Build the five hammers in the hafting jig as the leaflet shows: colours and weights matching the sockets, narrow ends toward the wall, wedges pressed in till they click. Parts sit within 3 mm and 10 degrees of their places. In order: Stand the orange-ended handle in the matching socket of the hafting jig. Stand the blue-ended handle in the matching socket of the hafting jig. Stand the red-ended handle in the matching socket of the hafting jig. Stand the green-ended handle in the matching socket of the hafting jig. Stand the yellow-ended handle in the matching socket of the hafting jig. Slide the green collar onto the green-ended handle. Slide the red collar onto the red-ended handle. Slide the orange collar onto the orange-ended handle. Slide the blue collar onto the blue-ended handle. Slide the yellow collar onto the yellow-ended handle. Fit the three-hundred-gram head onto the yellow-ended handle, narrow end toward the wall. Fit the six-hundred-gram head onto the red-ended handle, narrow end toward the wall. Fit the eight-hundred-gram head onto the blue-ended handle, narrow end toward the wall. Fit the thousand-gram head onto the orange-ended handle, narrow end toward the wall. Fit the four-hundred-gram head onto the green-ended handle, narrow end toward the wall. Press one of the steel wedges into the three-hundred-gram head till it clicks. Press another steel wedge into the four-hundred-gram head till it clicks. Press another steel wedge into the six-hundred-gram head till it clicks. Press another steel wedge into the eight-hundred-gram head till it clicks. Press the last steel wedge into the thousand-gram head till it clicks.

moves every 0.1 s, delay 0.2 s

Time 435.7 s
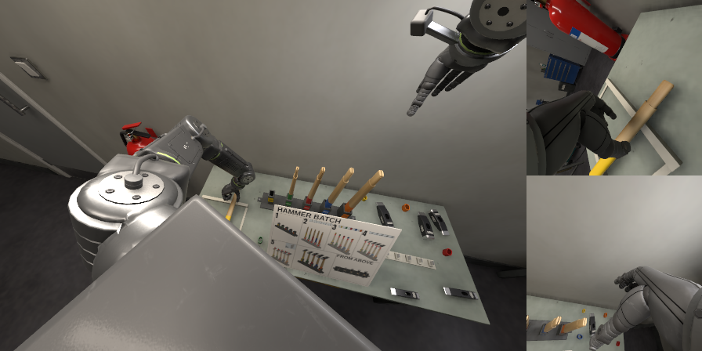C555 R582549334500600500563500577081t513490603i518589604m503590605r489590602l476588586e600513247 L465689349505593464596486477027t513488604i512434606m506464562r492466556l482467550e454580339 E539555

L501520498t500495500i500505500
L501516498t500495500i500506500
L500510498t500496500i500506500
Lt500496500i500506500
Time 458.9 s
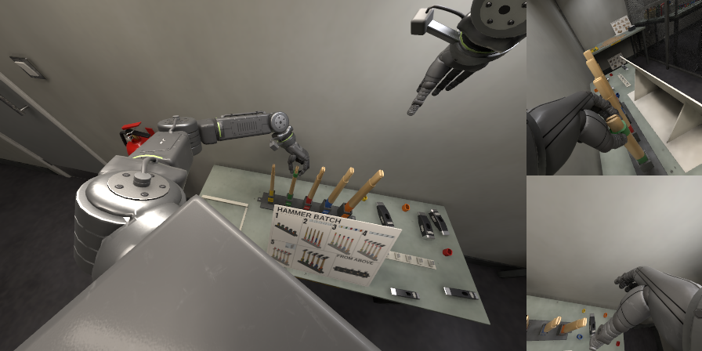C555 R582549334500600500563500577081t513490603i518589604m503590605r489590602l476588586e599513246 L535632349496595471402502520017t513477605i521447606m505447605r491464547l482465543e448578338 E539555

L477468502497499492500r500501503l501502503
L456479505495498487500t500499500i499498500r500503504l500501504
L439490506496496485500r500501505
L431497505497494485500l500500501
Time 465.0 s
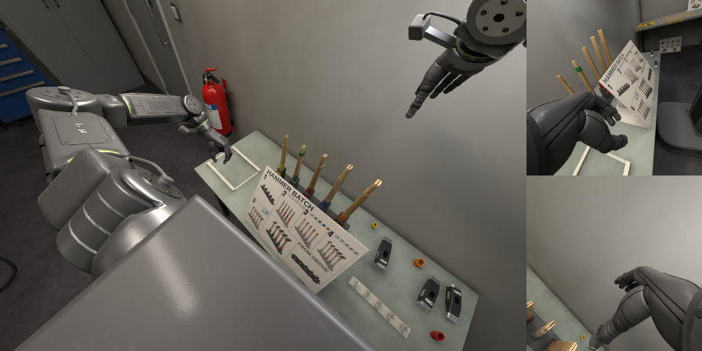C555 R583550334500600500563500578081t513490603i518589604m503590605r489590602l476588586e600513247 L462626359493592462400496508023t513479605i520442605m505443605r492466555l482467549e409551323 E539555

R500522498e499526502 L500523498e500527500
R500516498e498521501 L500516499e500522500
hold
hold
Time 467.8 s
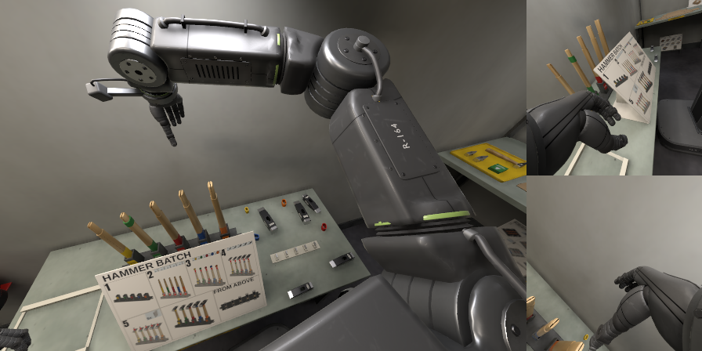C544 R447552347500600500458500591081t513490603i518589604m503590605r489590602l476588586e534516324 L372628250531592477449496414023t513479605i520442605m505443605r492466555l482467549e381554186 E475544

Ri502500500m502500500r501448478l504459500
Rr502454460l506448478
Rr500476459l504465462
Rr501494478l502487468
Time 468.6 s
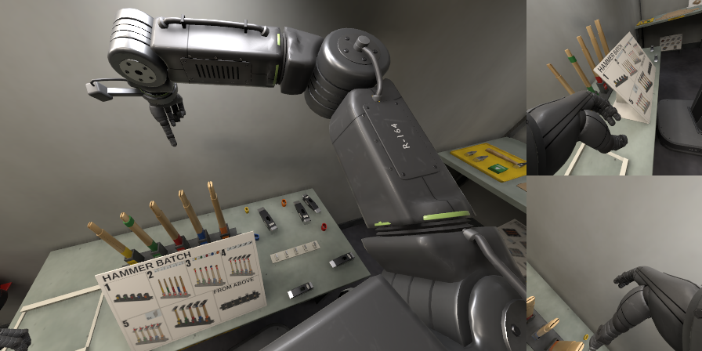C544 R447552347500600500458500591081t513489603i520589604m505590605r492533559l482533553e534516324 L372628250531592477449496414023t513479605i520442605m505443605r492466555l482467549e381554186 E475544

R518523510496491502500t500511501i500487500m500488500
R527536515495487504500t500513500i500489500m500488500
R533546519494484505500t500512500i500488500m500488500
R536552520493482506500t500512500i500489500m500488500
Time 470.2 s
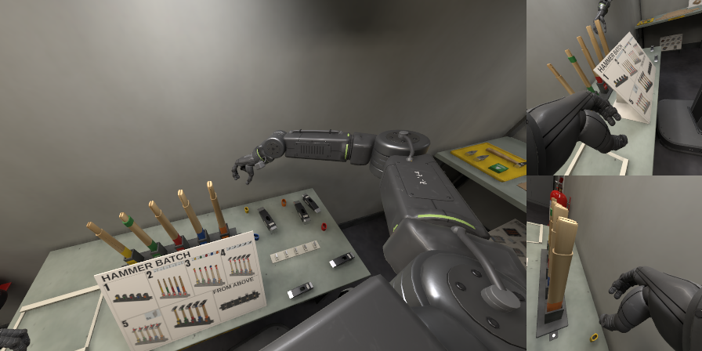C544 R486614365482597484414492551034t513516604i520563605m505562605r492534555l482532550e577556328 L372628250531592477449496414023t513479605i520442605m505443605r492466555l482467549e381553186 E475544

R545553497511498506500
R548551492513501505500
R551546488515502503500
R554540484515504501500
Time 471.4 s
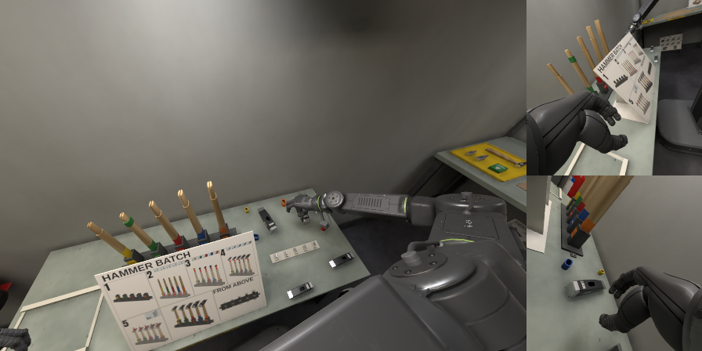C544 R537655358481597517413475542035t513516604i520563605m505563605r492534555l482532550e608575299 L372628250531592477449496414023t513479605i520442605m505443605r492466555l482467549e380554187 E475544

R562527501493487489500
R559528504492485490500
R551528504491486491500
R539525504493488493500
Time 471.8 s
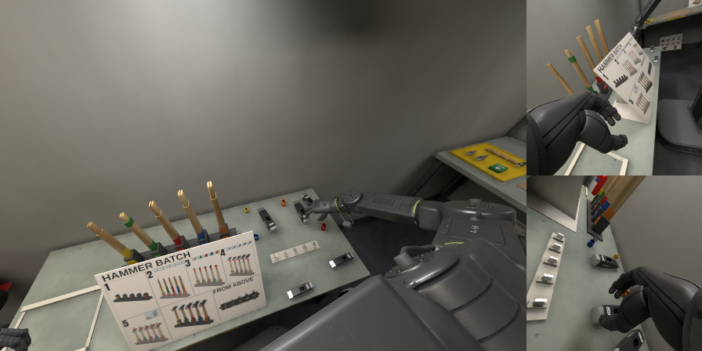C544 R561665357492599509405490530035t513516604i520563605m505563605r492534555l482532550e609576295 L372628250531592477449496414023t513479605i520442605m505443605r492466555l482467549e380554187 E475544

R525520503495491495500
R512512501497495496500
hold
hold
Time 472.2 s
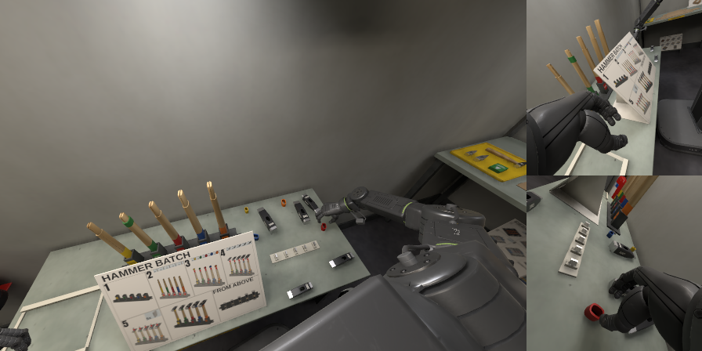C544 R574673358498600501401498517035t513516604i520563605m505563605r492534555l482532550e604584298 L372628250530593477449496414023t513479605i520442605m505443605r492466555l482467549e380554186 E475544

hold
R500499499500500500500
R501504499
R501512497
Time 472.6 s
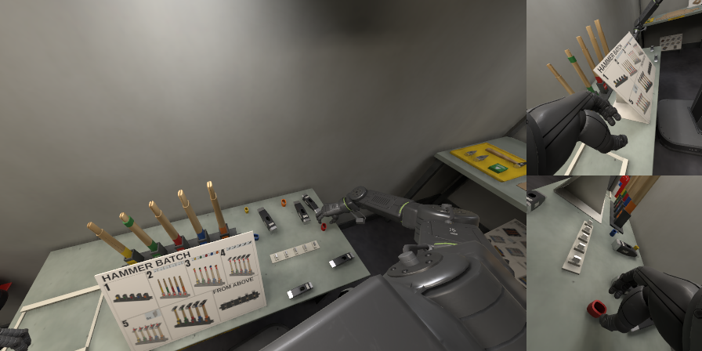C544 R575674358500600500401500516035t513516604i520563605m505563605r492534555l482532550e602585299 L372628250531592477449496414023t513479605i520442605m505443605r492466555l482467549e380554187 E475544

R501520496500501500500t500505500i500496500m500495500
R501523496
R501519498i500496500m500495500
R501511499t500503500i500496500m500495500
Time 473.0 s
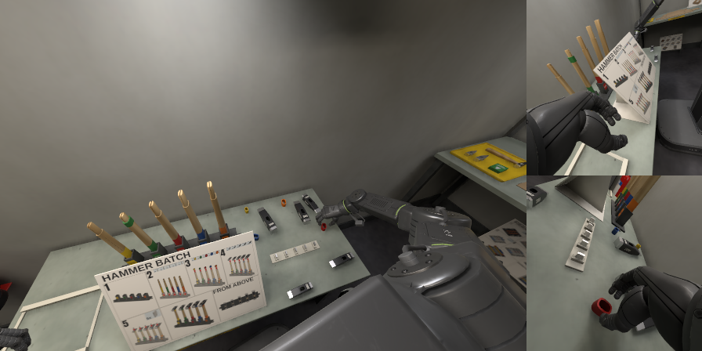C544 R575678357500600500401500517030t513518604i520561605m505560605r492534555l482532550e601587299 L372628250531592477449496414023t513479605i520442605m505443605r492466555l482467549e380554187 E475544

Rt500503500i500496500m500495500
Rt500503500i500496500m500495500
Rt500504500i500496500m500495500
Ri500496500m500497500
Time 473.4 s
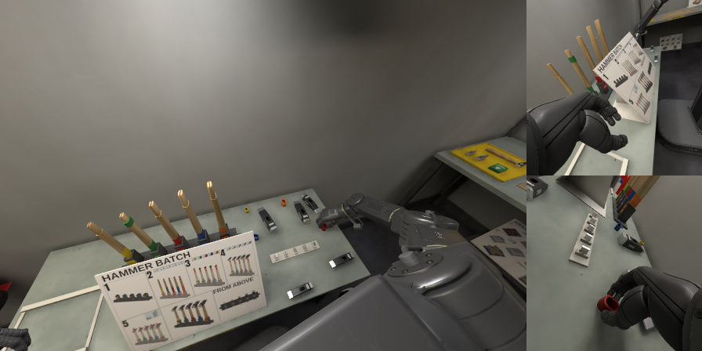C544 R575682357500600500401500517020t513522604i520556605m505554605r492534555l482532550e597591299 L372628250531592477449496414023t513479605i520442605m505443605r492466555l482467549e380554186 E475544

R500495499t500499500i500495500m500500499
R500484500t500504499i500499500m500497499
R494472499500498500500t501510498i499498499m500495498r500500498l500501499
R481461498500495500500t501516496i499496498m500493498l500500498
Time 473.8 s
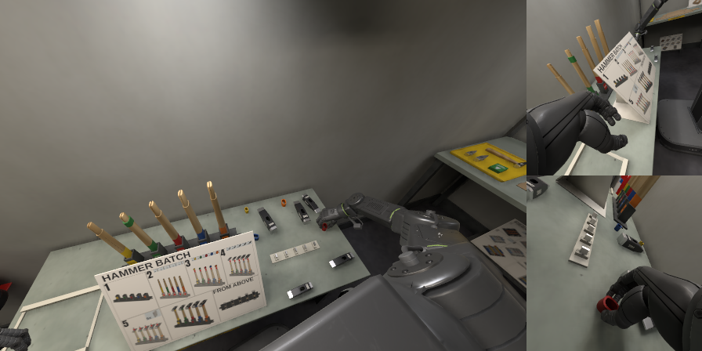C544 R575681357500600500401500517019t513521605i520552606m505552605r492534555l482532550e598591299 L372628250531592477449496414023t513479605i520442605m505443605r492466555l482467549e380554187 E475544

R467456496500491500500i499494498m500493497r500500497e517468504
R456454495500490501500i499493498m499492497l501500498e512470507
R451455492499489501500r500500498l501501498
R448455490499490502500r500500498
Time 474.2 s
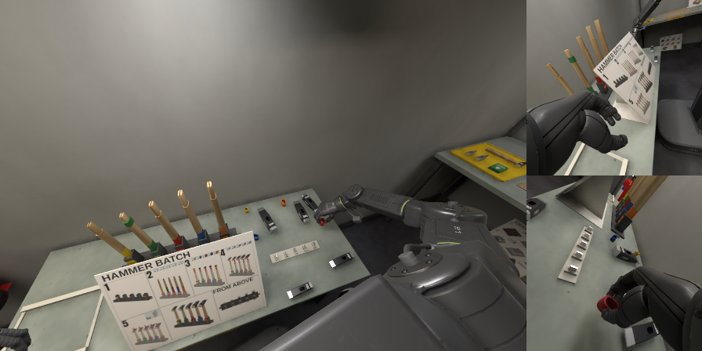C544 R568669357501600500401501511016t513524604i520553605m506552605r492534553l482533548e604582299 L371628250530592477449496414023t513479605i520442605m505443605r492466555l482467549e380554187 E475544

R448455489498490502500r500500498l500500498
R448455488499491502500
R448455487499492502500r500500498l500500498
R449455486499493502500
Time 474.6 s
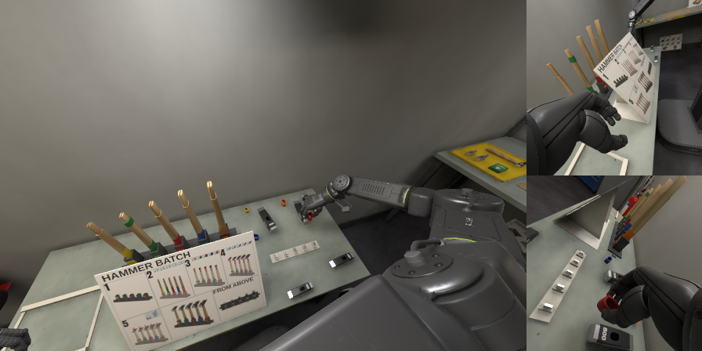C544 R550653354500600499400500499016t513524604i519553605m505551605r492534550l482533545e606574301 L372628250531592477449496414023t513479605i520442605m505443605r492466555l482467549e380554186 E475544

R449455485498494502500
R450455484498494502500
R450455484498495502500r500501499l500501499
R450455483499495503500
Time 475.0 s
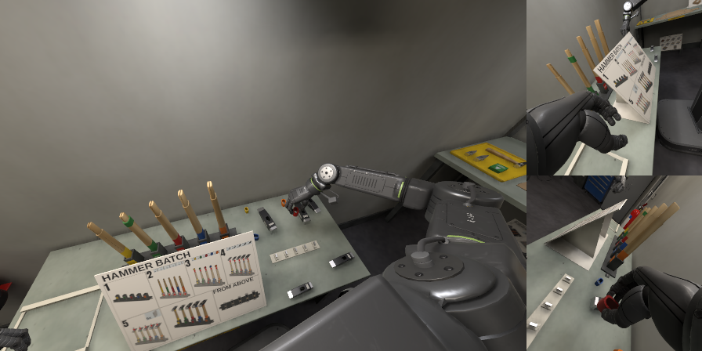C544 R532638349498600498400498491016t513524605i519553605m505551605r492534549l482533544e605572304 L372628250530592477449496414023t513479605i520442605m505443605r492466555l482467549e380554187 E475544

R450455483499496503500e481502518
R450455482499496503500t500512496i500495498m500494497r500501499l500501499
R451456481498497502500t500513496i500494498m500493497
R450457481498497502500t499510498i500496499m500494498
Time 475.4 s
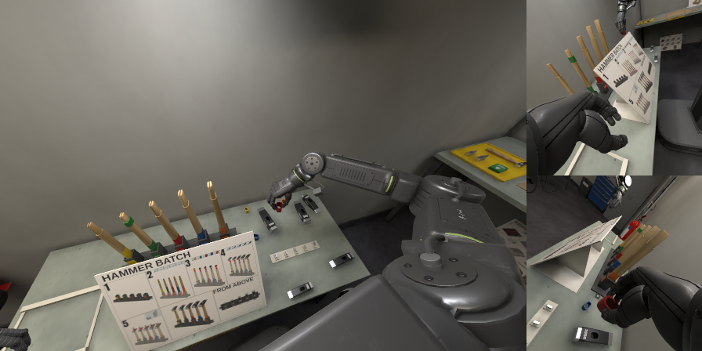C544 R515623344496600497401496485016t513524604i519553605m505551605r492535548l482534543e601573309 L372628250530592477449496414023t513479605i520442605m505443605r492466555l482467549e380554186 E475544

R450458481r499501500
R449458481499498502500
R448460481499498503500t500510497
R446461481
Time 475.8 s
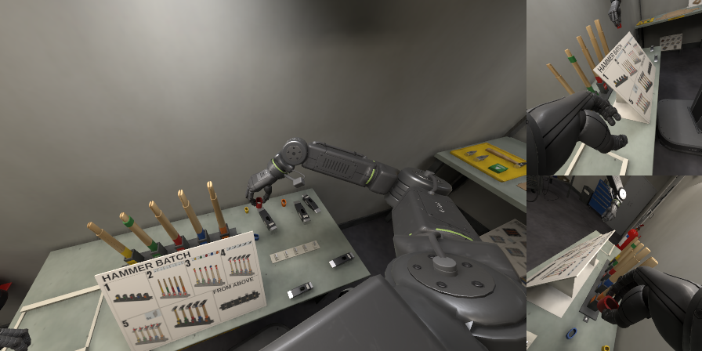C544 R497608337495600495402494482016t512523605i520552605m505551606r492536547l482535542e591574316 L372628250530592477449496414023t513479605i520442605m505443605r492466555l482467549e380554186 E475544

R444464482e449495524
R443466483e444490523
R441470485t501512497i499495499m500493497e444482521
R439474486501499501500t501513496i499494498m500492496e441480517
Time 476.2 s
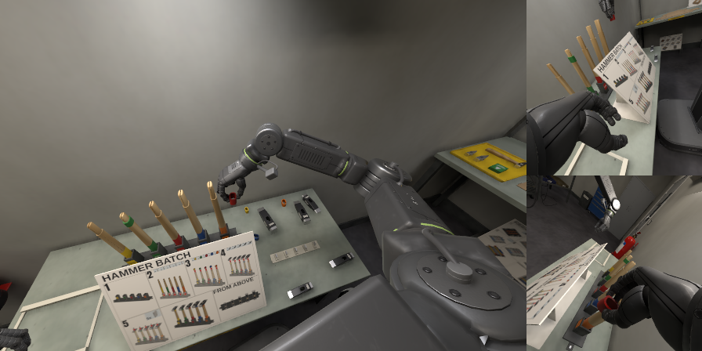C544 R481596332493600494402492480016t513523604i520552605m505551606r491536547l482535542e575574325 L372628250530592477449496414023t513479605i520442605m505443605r492466555l482467549e380554186 E475544

R437480488t501514496e438482512
R435486491502499500500
R434494495502499499500
R433502499503499499500
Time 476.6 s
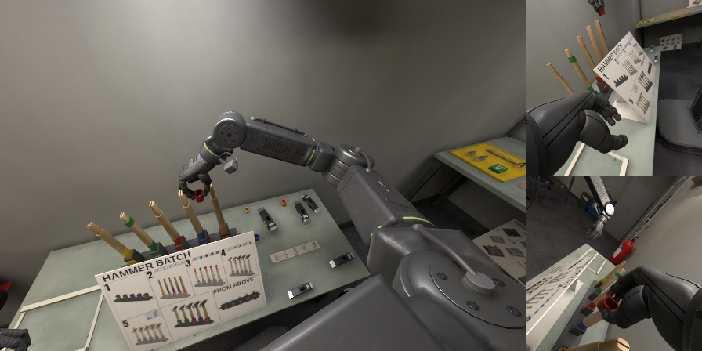C544 R457587327494600494402492479016t513523604i520552605m505551605r491536547l482535542e555568331 L372628250530592477449496414023t513479605i520442605m505443605r492466555l482467549e381554186 E475544

R435512503503498498500e434487490
R439520507504497497500e438487485
R449524510504496497500e444488483
R463523510504495498500
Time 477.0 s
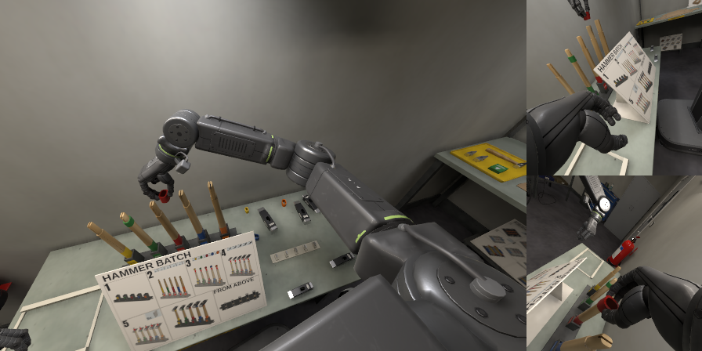C544 R434588327497600496403496477016t513523604i520552605m505551605r491536547l482535542e532564330 L372628250531592477449496414023t513479605i520442605m505443605r492466555l482467549e381554186 E475544

R477519508503496499500
R490511505
hold
Rt501512497i499495499m500494498
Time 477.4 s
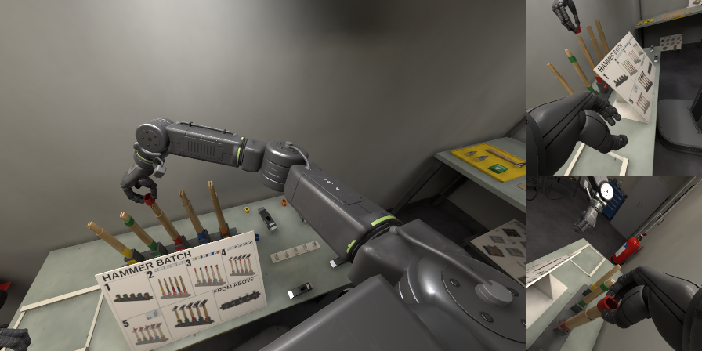C544 R421595330501600499404501472016t513523604i520552605m505551605r491536547l482535542e515561325 L372628250531592477449496414023t513479605i520442605m505443605r492466555l482467549e381553186 E475544

Rt500510498i499496499
hold
hold
hold
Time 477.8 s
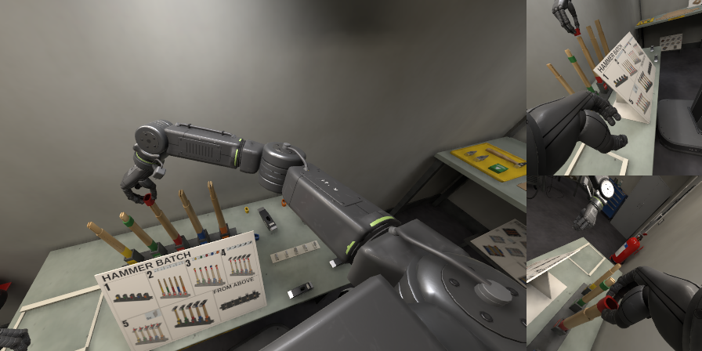C544 R420595331500600500404500472016t513523605i520552605m505551606r491536547l482535542e514561324 L372628250531592477449496414023t513479605i520442605m505443605r492466555l482467549e381553186 E475544

R503499500
hold
hold
hold
hold
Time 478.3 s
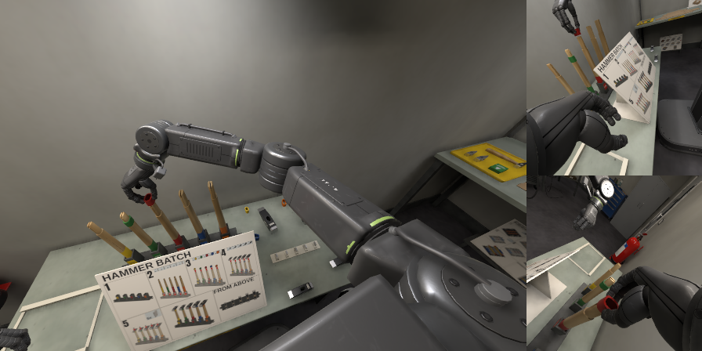C544 R420596331500600500404500472016t513523605i520552605m505551606r491536547l482535542e514561325 L372628250531592477449496414023t513479605i520442605m505443605r492466555l482467549e381553186 E475544

R501498499500497500500
R501498498499493500500
R501498498498491499500
R501501498498493499500
R502504498
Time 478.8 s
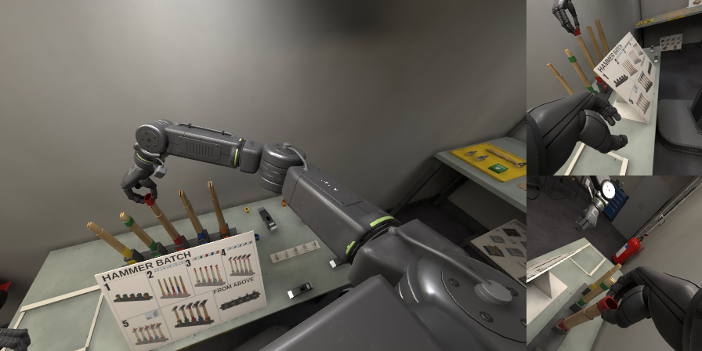C544 R420595331501600500405500470016t513523605i520552605m505551606r491536547l482535542e513561324 L372628250531592477449496414023t513479605i520442605m505443605r492466555l482467549e381553186 E475544

R502506499
R502507499
R502507500
R502507499
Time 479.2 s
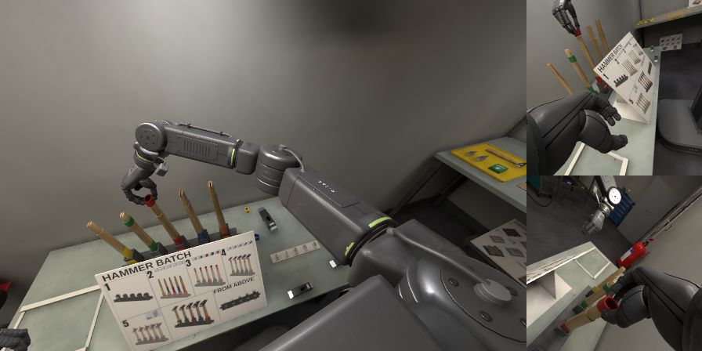C544 R420596330502600498407501463016t513523605i520552605m505551606r491536547l482535542e512562323 L372628250531592477449496414023t513479605i520442605m505443605r492466555l482467549e381553186 E475544

R502506499
R502506499
R502506499
R502507499
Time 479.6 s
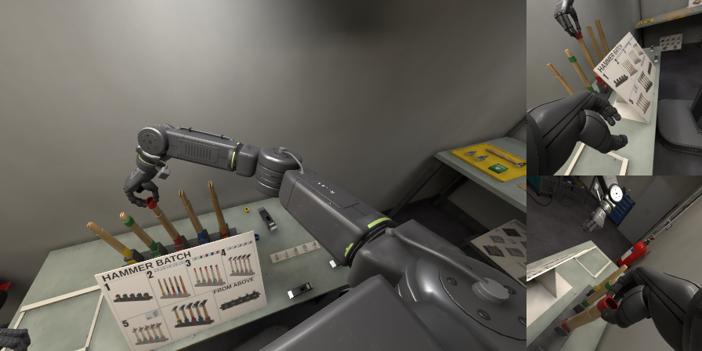C544 R420599330502600498407501463016t513523605i520552605m505551606r491536547l482535542e512563323 L372628250531592477449496414023t513479605i520442605m505443605r492466555l482467549e381553186 E475544

R502507499
R502507500
R501506500t501511497i499496499
R501506499
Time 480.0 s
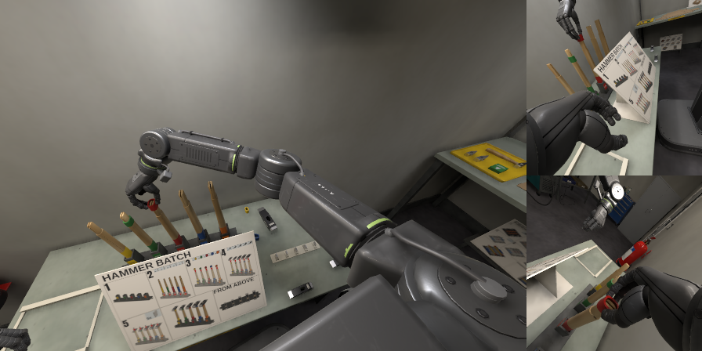C544 R420601330502600498407501463016t513523605i520552605m505551606r491536547l482535542e512565323 L372628250531592477449496414023t513479605i520442605m505443605r492466555l482467549e381553186 E475544

R501506499
R502506499
R502506499
R502506499
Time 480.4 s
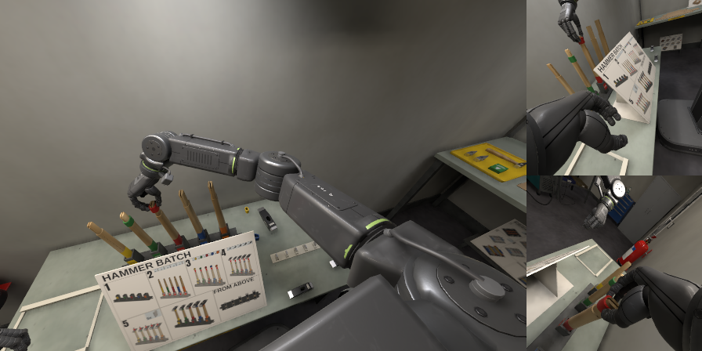C544 R420604330502600498407501463016t513523605i520553606m505551606r491536547l482535542e512566322 L372628250531592477449496414023t513479605i520442605m505443605r492466555l482467549e381553186 E475544

R502507499
R502507499
R502506499
R502506499
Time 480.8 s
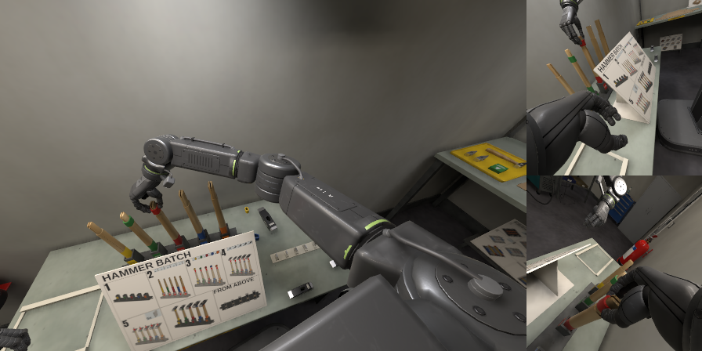C544 R420607330502600498407501463016t514523605i520553606m505551606r491536547l482535542e512567322 L372628250531592477449496414023t513479605i520442605m505443605r492466555l482467549e381553186 E475544

R502506499
hold
hold
R501500499
